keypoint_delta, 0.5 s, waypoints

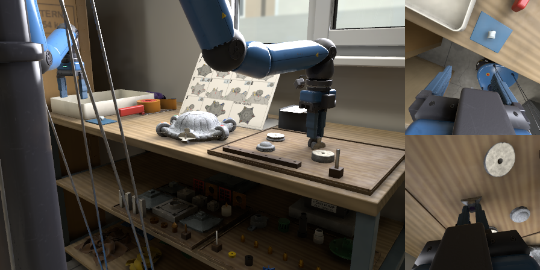R 318 244 936, 0 100 0, -85 0 -52, 18. L -491 175 1285, 0 100 0, 90 0 -44, 94. Base. Camera 296, 0 25 97, 100 1 0

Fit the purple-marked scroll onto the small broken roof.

R475470504488501499511501502 L500500500 B500500500
